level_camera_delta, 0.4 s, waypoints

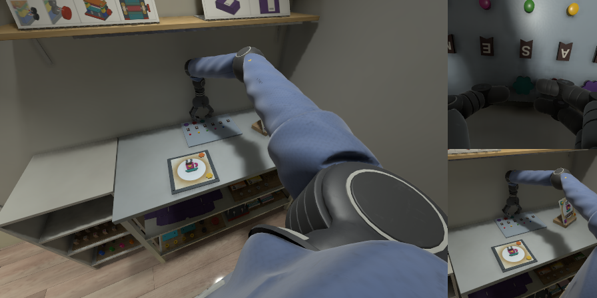R -152 658 999, -1 100 3, -93 0 -36, 35, tips 0 -29 159, 15 28 160, -15 28 160. Camera 1491, 0 69 72, 100 0 0

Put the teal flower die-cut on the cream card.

R500522499500500500501t500499500i500500500m500500500
